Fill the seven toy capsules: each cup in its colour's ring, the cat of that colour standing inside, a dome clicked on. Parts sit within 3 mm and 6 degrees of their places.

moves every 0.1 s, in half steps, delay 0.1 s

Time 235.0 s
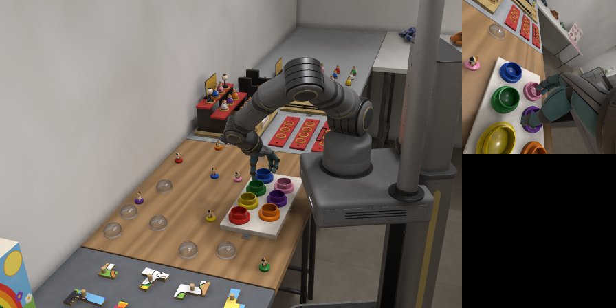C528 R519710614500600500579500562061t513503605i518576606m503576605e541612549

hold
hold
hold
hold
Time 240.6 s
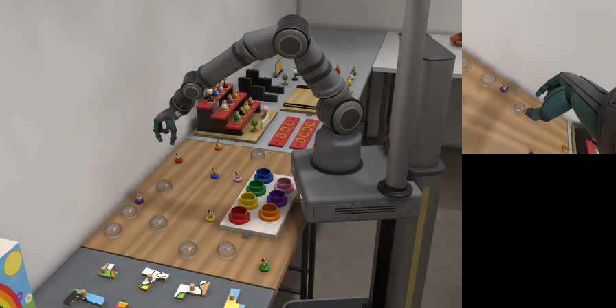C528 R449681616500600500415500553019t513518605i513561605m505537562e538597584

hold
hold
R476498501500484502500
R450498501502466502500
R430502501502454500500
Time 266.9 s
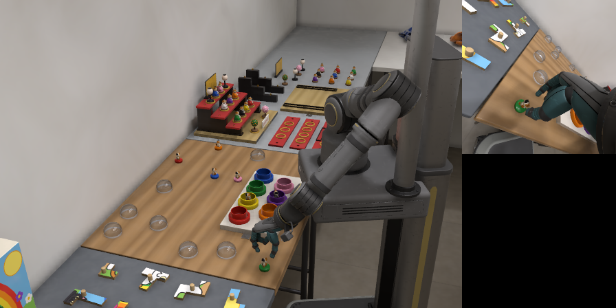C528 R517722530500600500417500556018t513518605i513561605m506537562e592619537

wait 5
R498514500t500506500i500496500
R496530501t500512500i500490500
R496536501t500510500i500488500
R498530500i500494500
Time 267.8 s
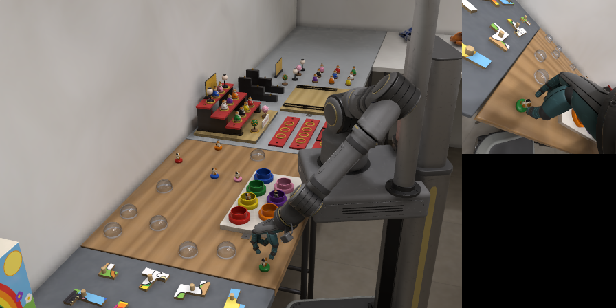C528 R517724530500600500417500556012t513523605i513558605m506537562e592620536

R500518502i500496500
R500508502t500504499i500497499m500500499
Rm500500498
Rt501505499i501496499
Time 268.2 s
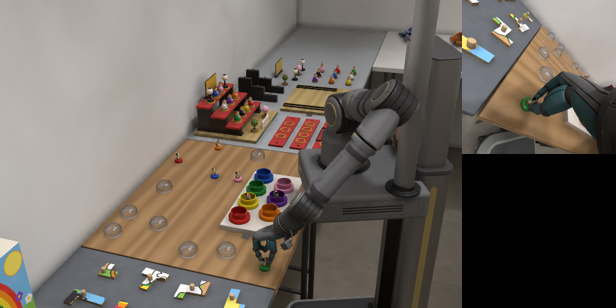C528 R517728530500600500417500556004t513528605i513551606m506537562e591623534

Rm500500498
Rt500505499m500500498
hold
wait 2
Re492494501
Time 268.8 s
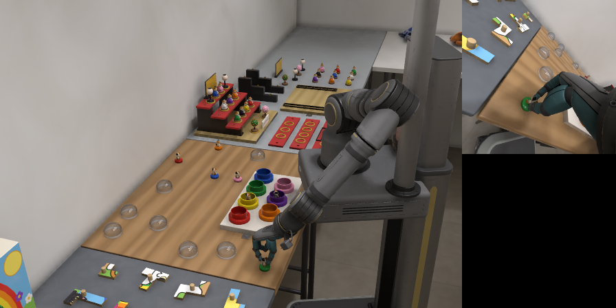C528 R517728530500600500417500556003t513528605i513551606m506537559e591623534

R498500500e484488502
R498486500500502500500e485478508
R498464502500506500500e492468517
R498436514500516500500e502454530
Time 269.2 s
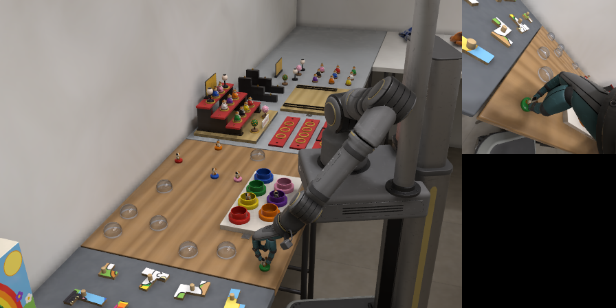C528 R517727530500600500417500556003t512529605i513551606m506537559e589621535

R498416533500526500500e505442540
R500416563500536500500e496432549
R498428593500542500500e486434550
R498452619500544500500e479448543
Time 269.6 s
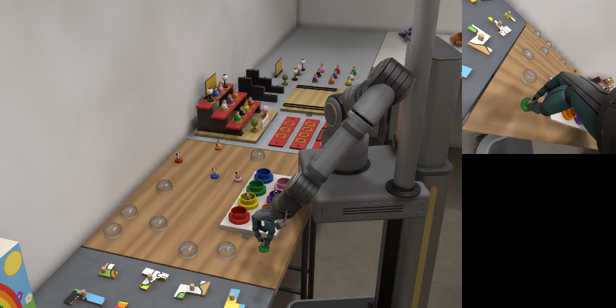C528 R517714536500600500427500568003t512529605i513551606m506537559e589612541

R497474633500546500500e478464529
R498490639500546500500
R498498641502546500500
R496500642502546500500
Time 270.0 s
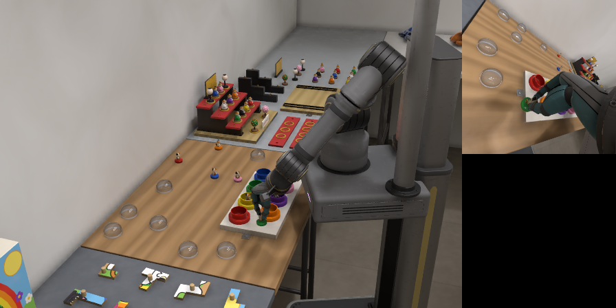C528 R517709558500600499447500585003t512529605i513551606m506537559e585604547

R496500642502546500500
R496500640500546500500
R498500639500546500500t501504499
R498500639500546500500
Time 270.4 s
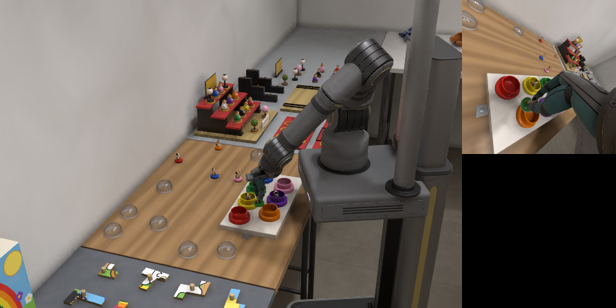C528 R516709582500600500472500596003t512529605i513551606m506537559e578603548

R498500641502546500500
R498502637502544500500
R497508631502542500500
R496518609500538500500
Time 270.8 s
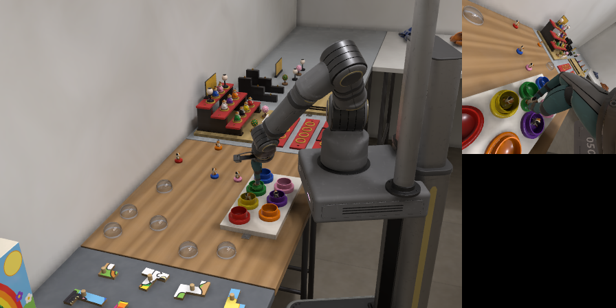C528 R516710605500600500498500600003t513529605i513551606m506537559e564604549

R497528585500532500500
R499528555500522500500
R500518528
hold
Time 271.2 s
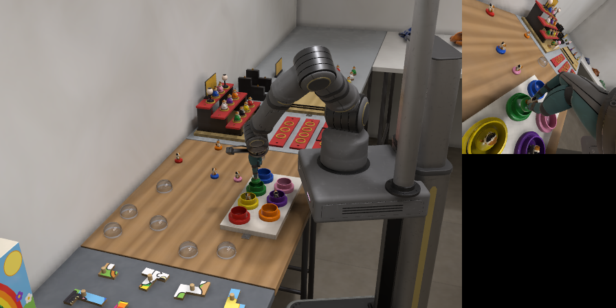C528 R516714619500600500516500599003t513529605i513551606m506537559e548607553

hold
hold
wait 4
R500520502
R502538502
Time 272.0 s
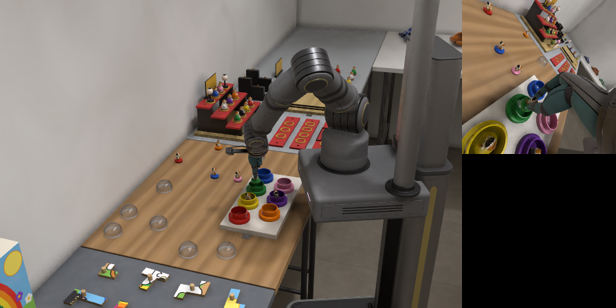C528 R516714619500600500516500599003t513529605i513551606m506537559e547608553

R502548502
R500540502
R500526502
hold
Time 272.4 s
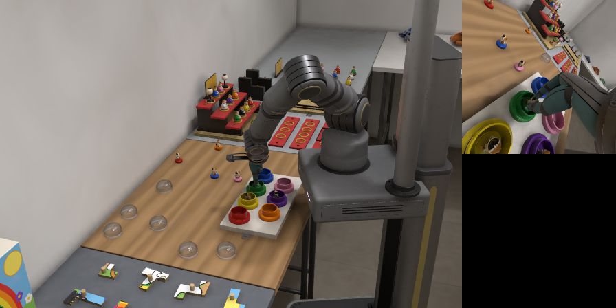C528 R516721619500600500516500599003t513529605i513551606m506537559e542613552

hold
hold
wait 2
R498500500500502500500t501502499i500498499
Rt501500500i500499500
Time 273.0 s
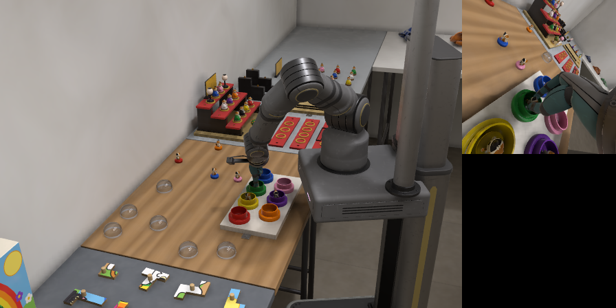C528 R516722620500600500516500599003t513529605i513551606m506537559e541614552

R498498500t500499500i500501500
R500496500t500498500i500502500
R500494500t500498500i500503500
R500490502t500497500i500503500
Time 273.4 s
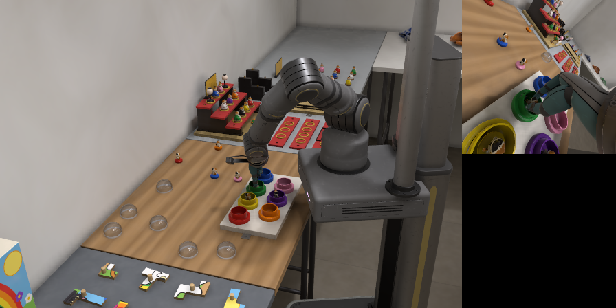C528 R516722619500600500517500599005t513527605i513552606m506537559e541614552

Rt500496500m500500501
Rt500498500m500500502
hold
Rm500500502
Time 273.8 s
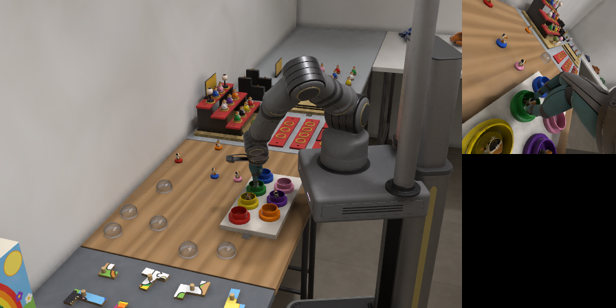C528 R516721619500600500517500599010t513524605i513555606m506537560e542613552

Ri500499500
R498496502t500499499i500501499m499500502
R499482504t500494499i500506499
R494464515500502500500
R483462543500506500500t500495500i499505500
R472470576500512500500
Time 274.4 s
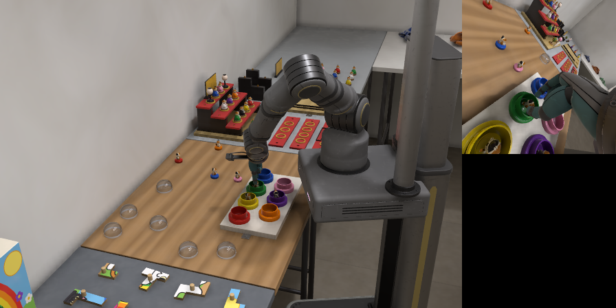C528 R516718620500600500517500598016t513520604i513559605m505537563e543611553

R461484604500514500500
R457492619500516500500
R456496625500516500500
R454498627500516500500e434524593
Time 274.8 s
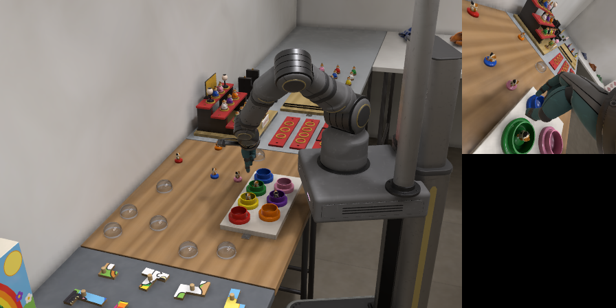C528 R510714635500600500525500597019t513517604i513561605m505537563e535611562

R454498627502516500500e442528596
R454500625502516502500e448534596
R454500625502516502500
R454500625500516502500
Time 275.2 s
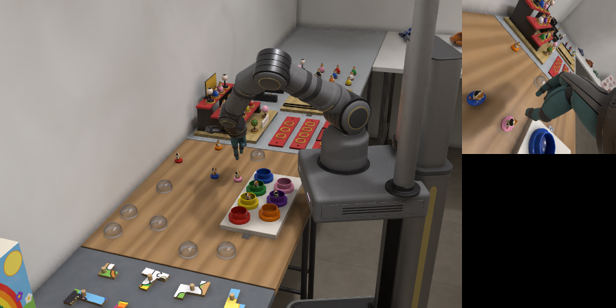C528 R502714656501600500534500594019t513517604i513561605m505537563e524616579

R454498625500516500500
R456498625500518502500
R456500625500518502500
R454504625500516502500
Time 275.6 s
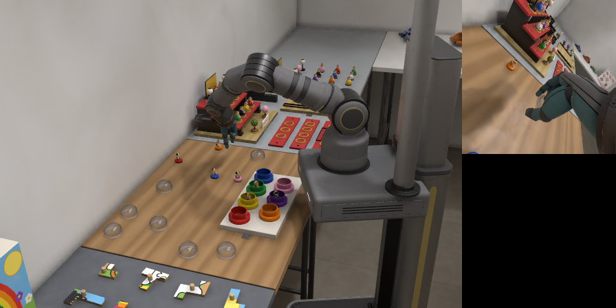C528 R495714677501600500543500590019t513517604i513561605m505537563e518624595

R455512619500514500500
R458520608502514500500
R469534583502512502500
R477540555502510502500
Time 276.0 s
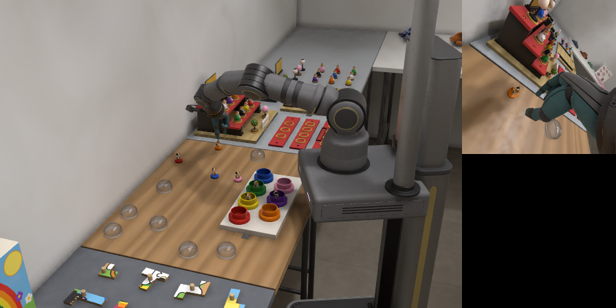C528 R487716697501600499552500586019t513517604i513561605m505537563e517638614

R488532528
R493518511
R496506503500500502500
R498500500
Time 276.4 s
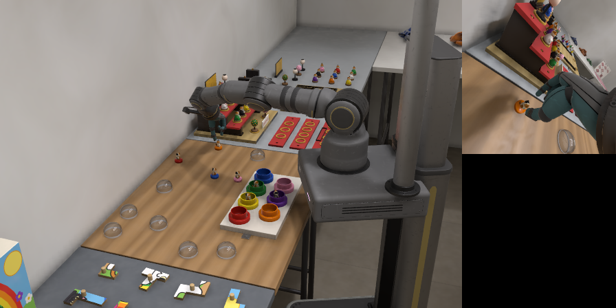C528 R485721705501600500555500583019t513517604i513561605m505537563e520650624

hold
hold
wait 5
R502500498
hold
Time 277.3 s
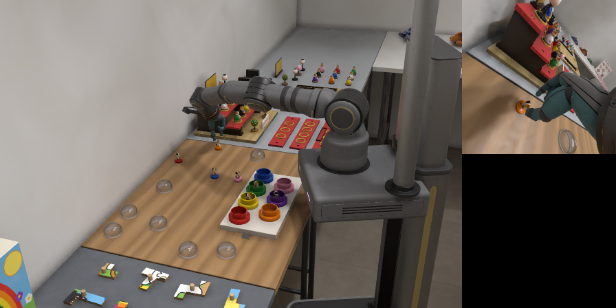C528 R484722705500600500555500583019t513517604i513561605m505537563e520650624

hold
R500498500
hold
hold
R500514500t500506500i500495500
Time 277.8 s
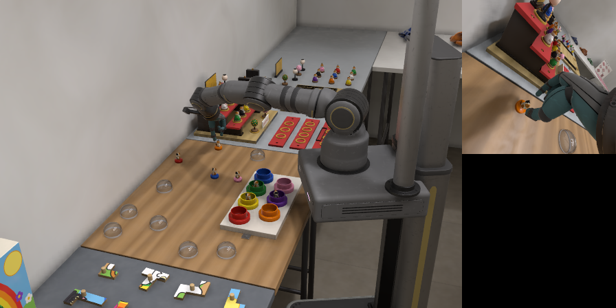C528 R484722704500600500555500583019t513517604i513561605m505537563e520650624

R500530500t500512500i500490500
R500536500t500512500i501489500
R502532500t500502500i500498500
R500518500t500503499i500497499m500500498
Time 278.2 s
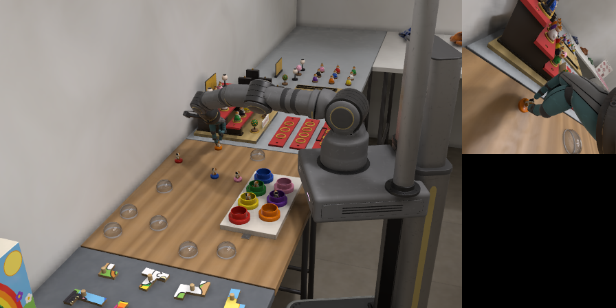C528 R484726705500600500555500583004t513528605i513552605m505537563e521653625

Rt500503500i500496500m501500500
Rt500503499i500497499m500500499
Rm500500499
Rt500503499i500497499m500500498
Rm500500497
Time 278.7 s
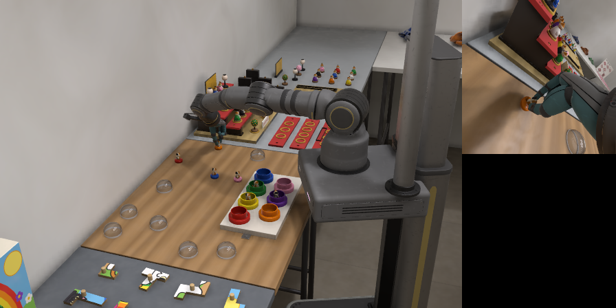C528 R485728705500600500555500583004t513528604i513551605m505537562e521654625

hold
hold
hold
R500478498
R501452494
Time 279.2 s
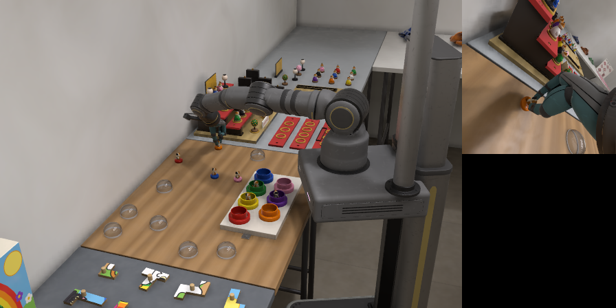C528 R485728705500600500555500583003t513528604i513551605m505537559e521654625

R505422479
R513410460
R523416428
R533436399
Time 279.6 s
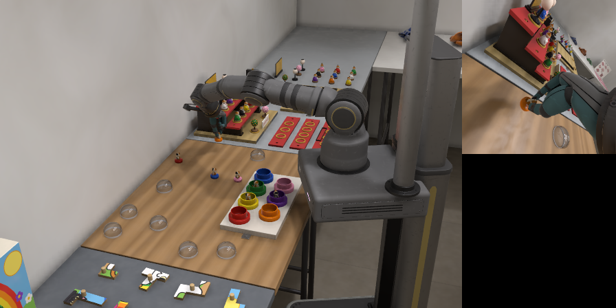C528 R486716701499600500555500583003t513528604i513551605m505537559e519644620

R540462376
R545482367
R545494365
R545500365
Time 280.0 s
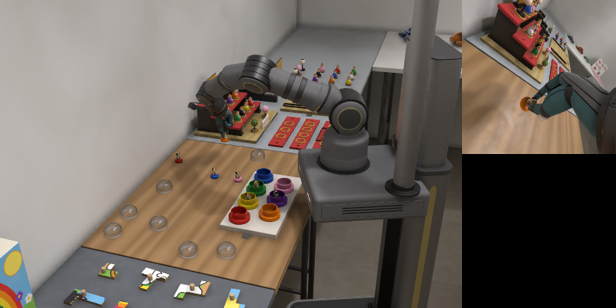C528 R492709681499600500555500583003t513528604i513551605m505537559e517627601

R545500365
R545500365
R545500365
R545500365
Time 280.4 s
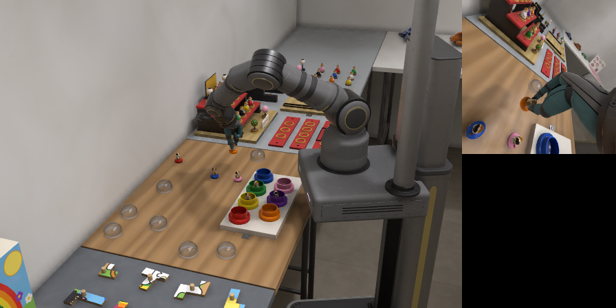C528 R500709658499600500555500583003t513528604i513551605m505537559e522617583

R545500365
R543500365
R543500365
R543500365
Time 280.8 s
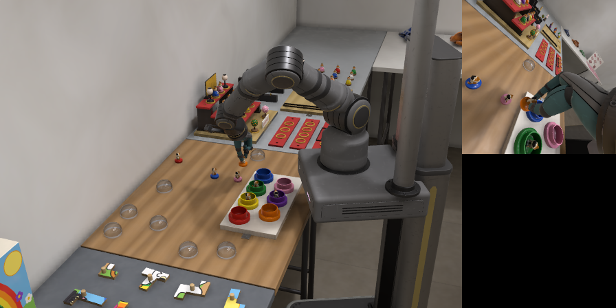C528 R508709635499600500555500583003t513528604i513551605m505537559e532611568

R543500367
R543500367
R543500367
R543500367
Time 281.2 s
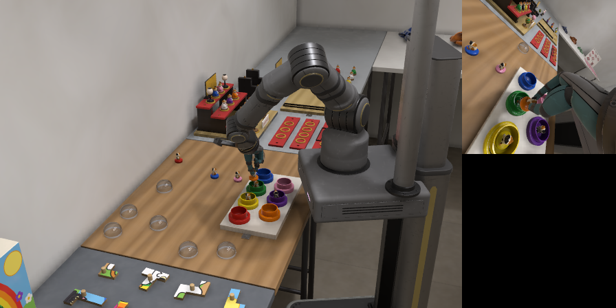C528 R515709612499600500555500583003t513528604i513551605m505537559e545607557

R540504372
R537510380
R529522401
R521530429
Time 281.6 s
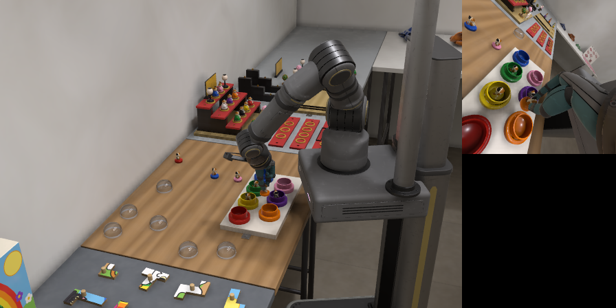C528 R522710591500600500555500583003t513528604i513551605m505537559e558604551

R511526460
hold
R499504496
hold
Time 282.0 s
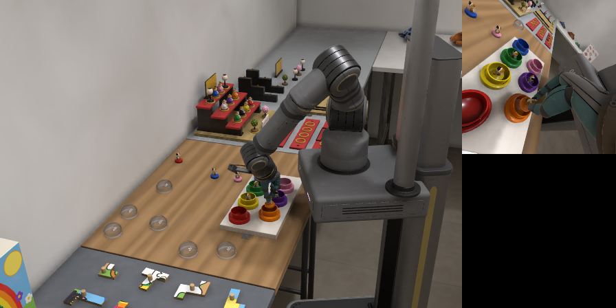C528 R525714584500600500555500583003t513528604i513551605m505537559e560606548

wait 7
R498500502
hold
hold
R498520502
R499538504
R499546504
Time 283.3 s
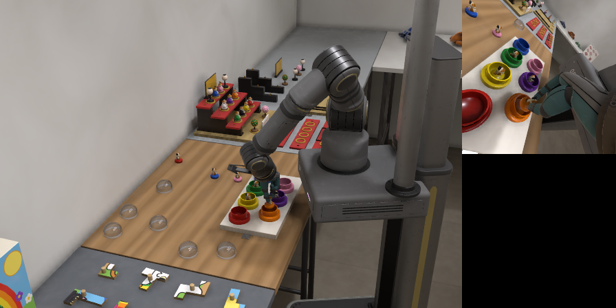C528 R524715584500600500555500583003t513528604i513551605m505537559e559607548

R498540502
R500524502
hold
hold
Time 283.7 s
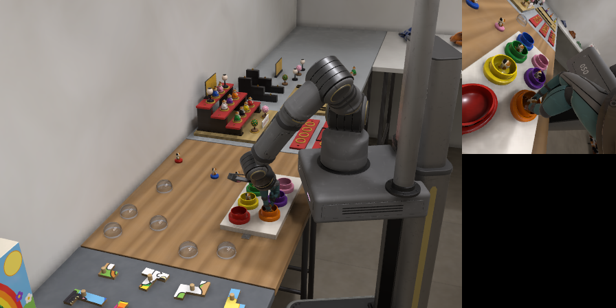C528 R524721584500600500555500583003t513528604i513551605m505537559e555612545

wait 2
Rt500501500i500499500
Rt500499500i500501500
R498496502t500499500i500502500
R498494502t500498500i500502500
R498490502t500498500i500502500
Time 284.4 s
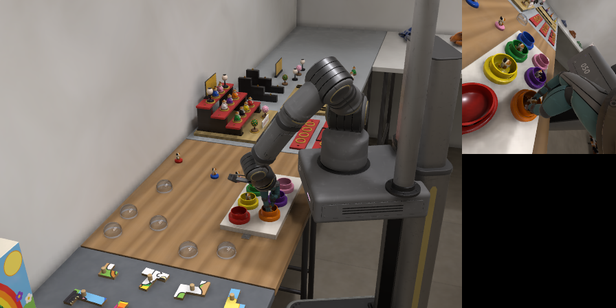C528 R524722584500600500555500583005t512527604i513552605m505537559e555612545

R500492500m500500501
Rm500500502
Rt500499500
Rm500500502
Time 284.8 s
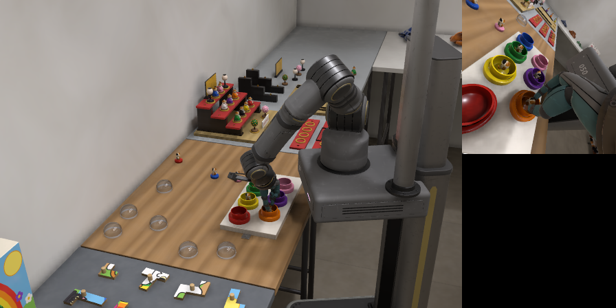C528 R524721584500600500555500583008t512525604i513554605m505537561e556611545

hold
R498496502t500497500i499503500m500500502
R497480506500498498500t500493500i499507500m500500501
R490464515500492498500i500507500
R471462538500482500500
R450470565500470500500i500502500
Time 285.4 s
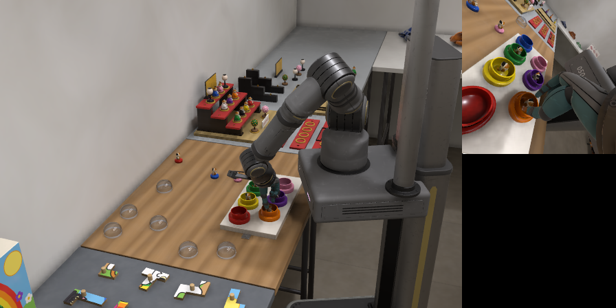C528 R524718585500600500554500584016t512520604i512559605m505537562e557609546

R433484588500462500500
R425492601500456500500
R419498605500454500500
R417498608500452500500
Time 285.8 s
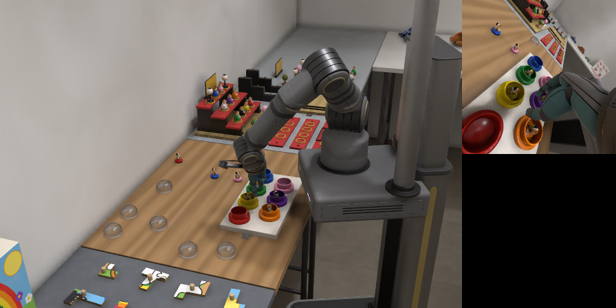C528 R514714597501600500537500593019t512518604i513561605m505537562e553608549

R417500608500452502500
R419500607500452502500
R419500607500452502500
R417500608500452502500
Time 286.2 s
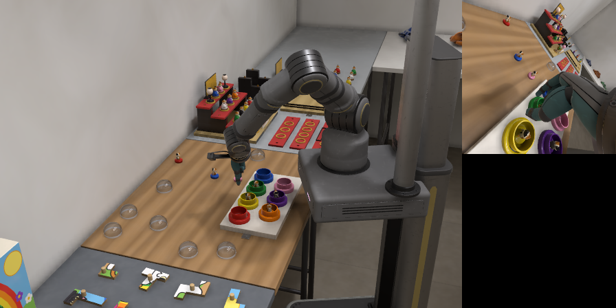C528 R501714615501600499511500599019t512518604i513561605m505537562e542610555

R417500608500452502500
R417500608500452502500
R417500608500452502500
R417500608500452502500
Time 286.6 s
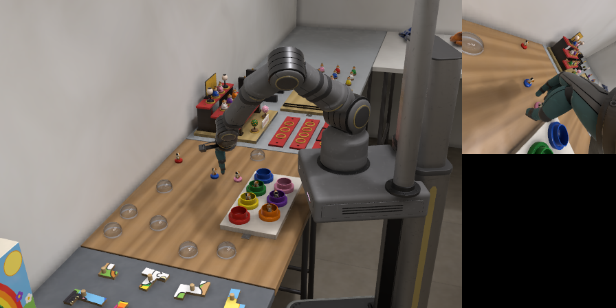C528 R487714632501600500483501599019t512518604i513561605m505537562e532611568

R417500608500452502500
R419500605500452500500
R419500605500452500500
R417502606500452502500
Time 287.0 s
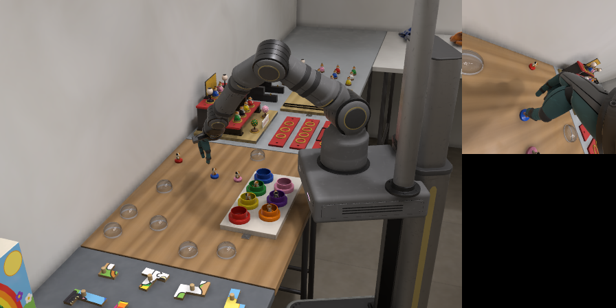C528 R473714650501600500457501590019t512518604i513561605m505537562e525612587

R417502608498452502500
R417504606498454502500
R421508603498456502500
R428518594499458504500
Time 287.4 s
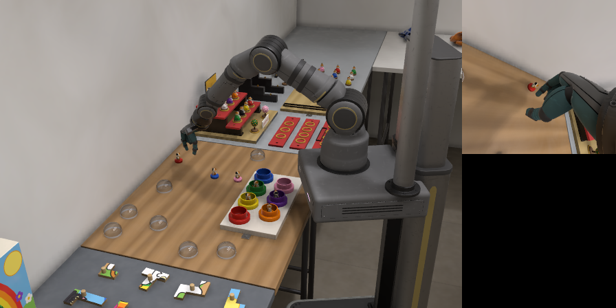C528 R460715667502600500434502575019t512518604i513561605m505537562e526617614

R445532574499464504500
R462540551499470504500
R479532527501482504500
hold
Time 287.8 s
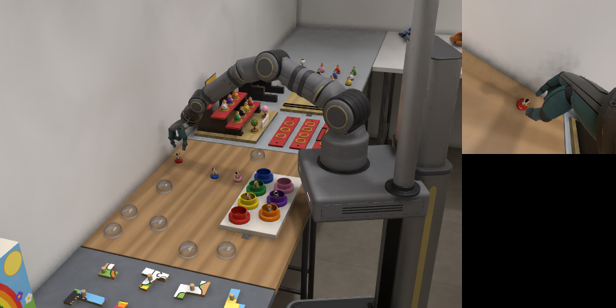C528 R450720681502600500419501558019t512518604i513561605m505537562e530633633

hold
R500500500
hold
hold
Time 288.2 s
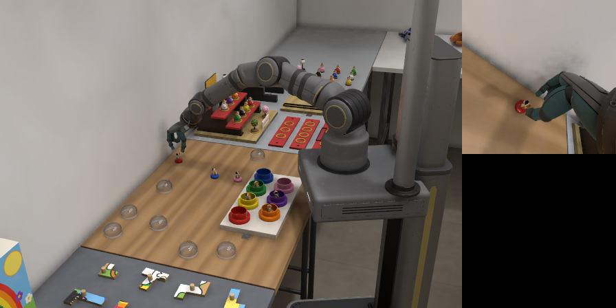C528 R448722682500600500417500555019t512518604i513561605m505537562e531637635

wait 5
R502500498
hold
hold
hold
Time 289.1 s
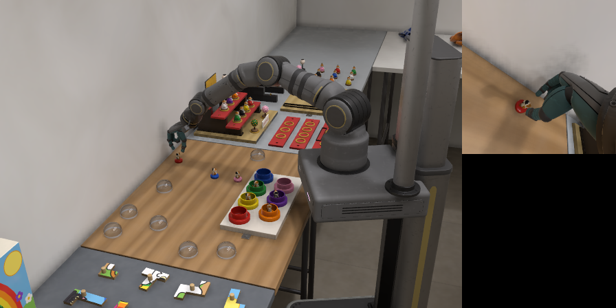C528 R449722682500600500417500555019t512518604i513561605m505537562e531636635

hold
R500514498t500506500i500495500
R500528498t500511500i500489500
R502536498t501512500i501488500
R500530500t501503499i501497499
